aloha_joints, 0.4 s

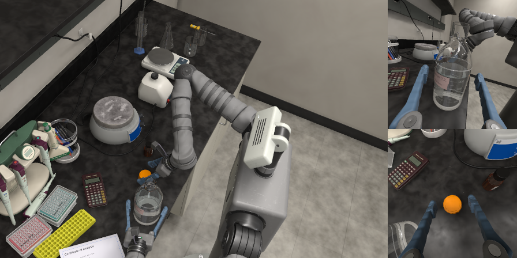R joints 103 26 -115 139 -160 107 92, 434 -101 41, 56 -9 -82, -15 -99 0, 84. L joints 7 60 -25 126 -56 49 -92, 380 96 114, 10 -99 -5, -99 -10 0, 124. Camera 234 866 1478, 3 -66 -75, -97 -22 15
[0.124, 1.041, -0.439, 2.193, -0.986, 0.853, -1.609, 1.00, 1.800, 0.461, -2.006, 2.422, -2.796, 1.863, 1.606, 0.68]

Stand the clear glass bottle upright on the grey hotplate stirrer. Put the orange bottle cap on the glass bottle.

[0.218, 0.981, -0.551, 2.210, -1.080, 0.770, -1.490, 1.00, 1.802, 0.438, -2.078, 2.395, -2.811, 1.795, 1.667, 0.68]
